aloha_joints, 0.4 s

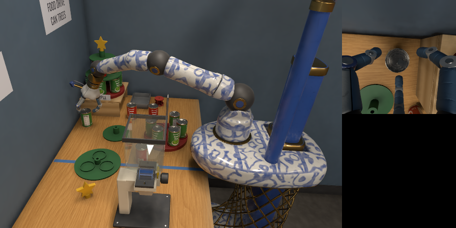R joints 9 68 -24 49 30 43 84, 755 -238 107, 39 -13 -91, -43 -90 -5, 74, tips 0 -45 147, 39 23 146, -39 22 146. Torso joints 574. Base. Camera 325 896 797, 0 -85 -53, -100 -3 5
[0.164, 1.181, -0.419, 0.856, 0.524, 0.754, 1.459, 0.52, 0.000, -0.045, 0.147, 0.039, 0.023, 0.146, -0.039, 0.022, 0.146, 0.574, 0.000, 0.000, 0.000]

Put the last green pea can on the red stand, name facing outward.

[0.174, 1.248, -0.400, 0.842, 0.537, 0.697, 1.453, 0.52, 0.000, -0.045, 0.147, 0.039, 0.023, 0.146, -0.039, 0.022, 0.146, 0.574, 0.000, 0.000, 0.000]
